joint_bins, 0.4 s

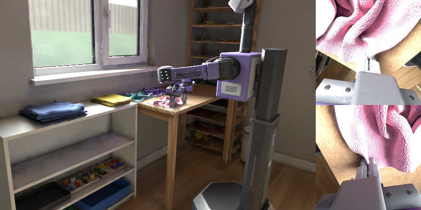R joints 65 37 103 103 -79 -109 10, 490 -110 795, 9 0 -100, 100 -2 9, 7. L joints 80 28 86 98 -74 -100 35, 484 59 795, 8 3 -100, -92 -38 -9, 6. Torso joints 684. Base. Camera -434 1481 1243, 57 -78 -25, -80 -59 3

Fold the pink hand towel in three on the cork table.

137 132 128 136 136 123 134 17 135 133 132 136 133 123 105 16 128 128 128 128
